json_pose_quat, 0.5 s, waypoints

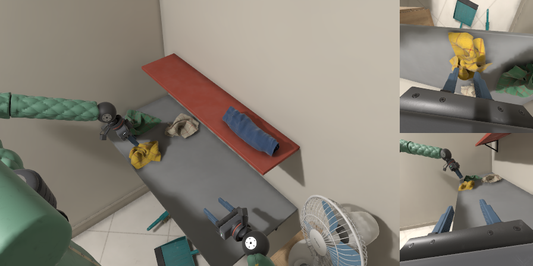R 585 120 161, -7 98 -17, 100 7 0, 60. L 508 630 106, 38 -22 -90, 16 97 -17, 35. Base. Camera 208 -330 1164, 39 57 -72, 82 -57 0
{"right": {"position": [0.585, 0.120, 0.161], "rotation": [0.469, -0.523, -0.560, -0.439], "gripper": 0.060}, "left": {"position": [0.508, 0.630, 0.106], "rotation": [0.203, 0.059, 0.972, -0.099], "gripper": 0.035}, "base": [0.000, 0.000, 0.000]}

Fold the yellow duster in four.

{"right": {"position": [0.584, 0.120, 0.161]}, "left": {"position": [0.506, 0.616, 0.109], "rotation": [0.232, 0.227, 0.946, -0.010]}}
